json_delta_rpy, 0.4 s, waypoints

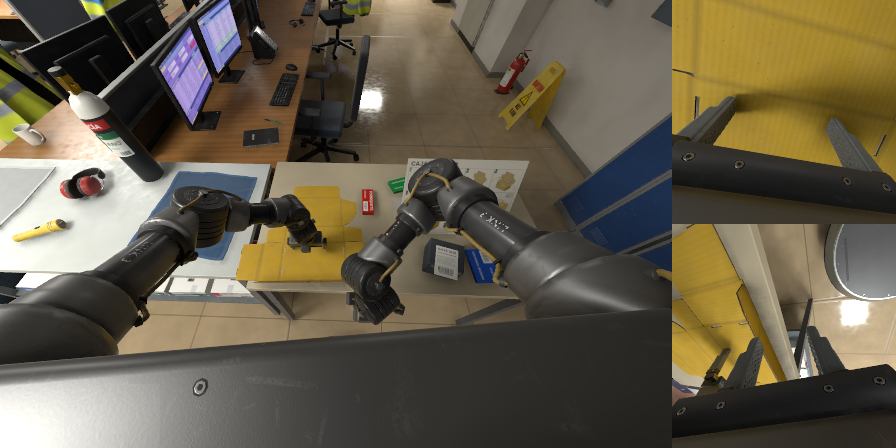R 300 -79 105, 31 13 -94, -95 11 -29, 54. L 532 68 16, 21 -1 -98, -7 -100 0, 110. Base. Head -4 57. Camera 116 -5 812, 54 -4 -84, -8 -100 0

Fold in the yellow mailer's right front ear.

{"right": {"position": {"x": -4.9, "y": -12.9, "z": -1.1}, "rotation": {"roll": 0.9, "pitch": -0.2, "yaw": 0.0}}, "left": {"position": {"x": -1.2, "y": 0.5, "z": -11.0}, "rotation": {"roll": -0.1, "pitch": 0.4, "yaw": -0.1}}, "base": {"forward": -0.1, "left": 0.0, "turn_left": 0.0}}
